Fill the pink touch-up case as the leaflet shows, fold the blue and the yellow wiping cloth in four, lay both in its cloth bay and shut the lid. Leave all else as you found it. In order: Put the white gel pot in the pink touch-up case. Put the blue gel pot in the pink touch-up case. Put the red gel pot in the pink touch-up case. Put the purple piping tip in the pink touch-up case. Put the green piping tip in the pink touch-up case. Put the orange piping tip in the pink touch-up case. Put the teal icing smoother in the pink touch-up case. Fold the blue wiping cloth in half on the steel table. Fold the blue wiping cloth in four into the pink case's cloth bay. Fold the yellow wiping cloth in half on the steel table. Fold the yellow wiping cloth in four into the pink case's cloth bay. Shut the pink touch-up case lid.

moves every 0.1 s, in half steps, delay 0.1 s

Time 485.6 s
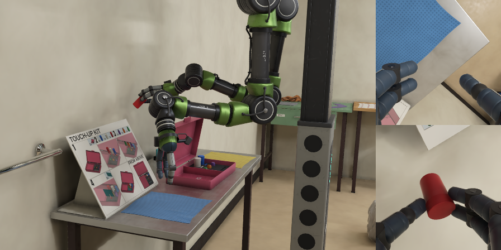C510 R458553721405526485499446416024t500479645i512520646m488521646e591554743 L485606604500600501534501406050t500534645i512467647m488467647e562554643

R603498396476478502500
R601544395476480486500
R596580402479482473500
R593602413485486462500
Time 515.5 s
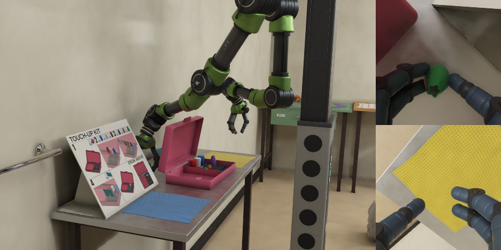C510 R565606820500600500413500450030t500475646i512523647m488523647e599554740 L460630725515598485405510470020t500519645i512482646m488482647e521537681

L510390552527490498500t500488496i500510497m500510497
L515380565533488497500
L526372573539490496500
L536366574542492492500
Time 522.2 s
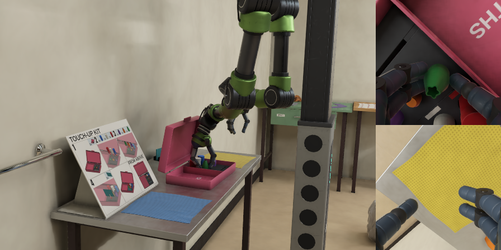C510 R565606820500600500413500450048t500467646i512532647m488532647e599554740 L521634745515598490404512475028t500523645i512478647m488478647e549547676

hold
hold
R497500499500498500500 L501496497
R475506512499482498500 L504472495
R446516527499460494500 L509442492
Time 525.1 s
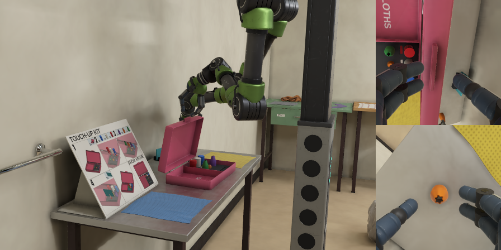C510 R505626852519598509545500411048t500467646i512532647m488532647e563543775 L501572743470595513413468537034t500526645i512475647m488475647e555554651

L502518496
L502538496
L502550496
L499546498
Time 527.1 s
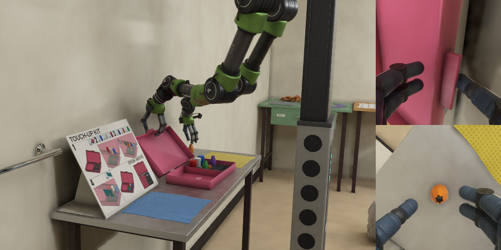C510 R505626852519598509545500411048t500467646i512532647m488532647e564543775 L459602761489599504409488539035t500527646i512475647m488475647e530541681

L468548512507500512500
L470540513507500512500
L479526508506500510500
hold
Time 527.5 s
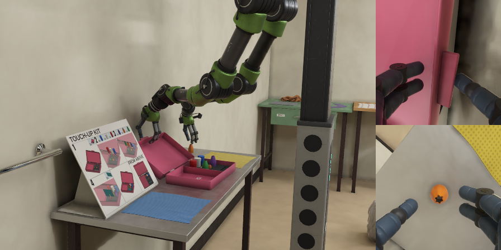C510 R506626852519598509545500411048t500467646i512532647m488532647e564543775 L453610764484598507409483539035t500527646i512475647m488475647e527538684

hold
hold
hold
R501518497
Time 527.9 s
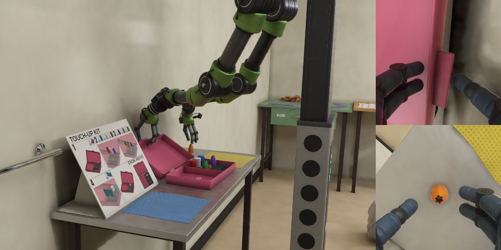C510 R506626852519598509545500411048t500467646i512532647m488532647e564543775 L452611764482598508410480538034t500526646i512475647m488475647e527538684

R501538497 L501494497
R501554497 L501470497
R501558497 L500446493502496499500
R502550496 L505438481509484492500
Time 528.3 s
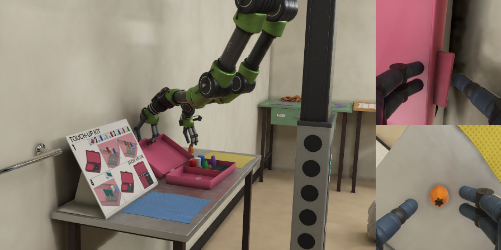C510 R505632852519598509545500411048t500467646i512532647m488532647e561541777 L452609764482598508410480539034t500526646i512475647m488475647e527539684

R502538496 L511446463516468484500
R502524496 L519460445525450476500
L524468430531436470500
L529474418537422464500
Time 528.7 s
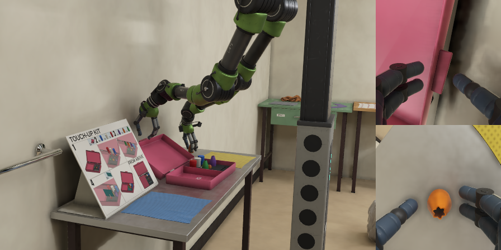C510 R506638852519598509545500411048t500467646i512532647m488532647e557538780 L454601759488598514403485521034t500526646i512475647m488475647e530543677

R501498497500498500500 L532474412542412461500
L534474408546404459500
L534472404547398461500
L533472402547394461500
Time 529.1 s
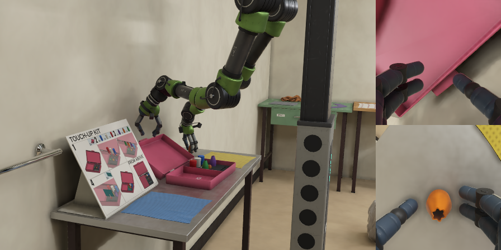C510 R505639852519598509545500411048t500467646i512532647m488532647e557538781 L459597747496594534404505474034t500526646i512475647m488475647e536548666

L531472398545392462500
L529476395543390463500
L530480392540388465500
L529486391535386465500
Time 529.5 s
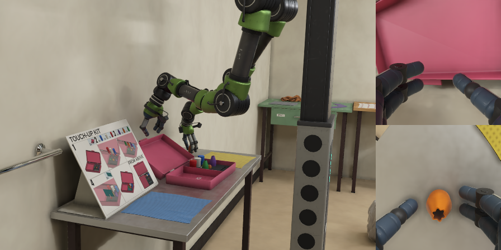C510 R505639852519598509545500411048t500467646i512532647m488532647e557538781 L463593732489585552436534431034t500526646i512475647m488475647e544552654

L527492387534384466500
L525500384531384466500
L524508379529384467500
L520516375526384466500
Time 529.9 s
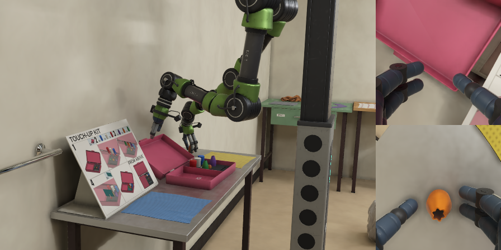C510 R505639852519598509545500411048t500467646i512532647m488532647e557538781 L467592715469578555492555417034t500526646i512475647m488475647e553554645

L516522373525384467500
L511526368523382468500
L507528366524382470500
L506528364524382470500
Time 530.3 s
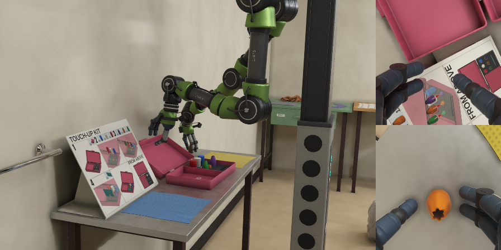C510 R505638852519598509545500411048t500467646i512532647m488532647e557538781 L469595696452578541549562439034t500526646i512475647m488475647e561554639

L505528363527382470500
L505524363528382472500
L506522364529382474500
L509518365530384476500
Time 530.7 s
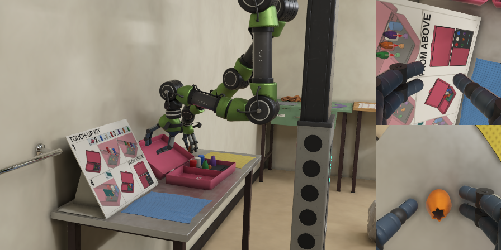C510 R505638852519598509545500411048t500467646i512532647m488532647e557538781 L469599675446582520582557491034t500526646i512475647m488475647e568554638

L512516366532384475500
L516514368532384475500
L517512370532382475500
L522512371532382475500
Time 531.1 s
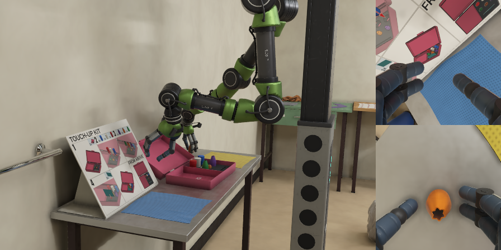C510 R505638852519598509545500411048t500467646i512532647m488532647e557538781 L471602654451587501576542550034t500526646i512475647m488475647e571553641

L525512372532382475500
L528512373531384473500
L529512372532384472500
L533512370531384470500
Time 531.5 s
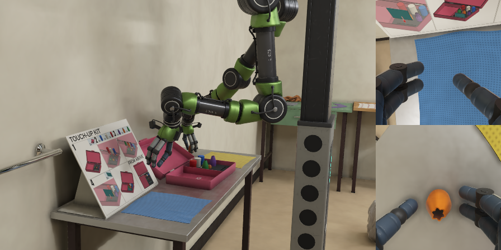C510 R505638852519598509545500411048t500467646i512532647m488532647e557538781 L475604634467594490534521591034t500526646i512475647m488475647e570553645

L537510369532384467500
L541508367530386464500
L543506371530392464500
L534504404523422472500
